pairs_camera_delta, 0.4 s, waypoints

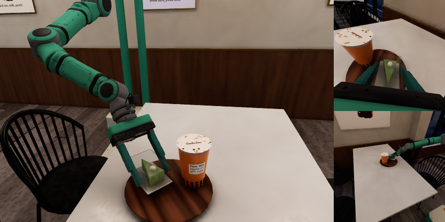R -39 173 636, 46 84 -29, -82 27 -51, 80. Camera 1249, -3 -90 -43

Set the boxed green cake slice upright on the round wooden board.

position x=+2 y=+0 z=-1 rotation rx=-0.1 ry=-0.1 rz=+0.0 grip=-5
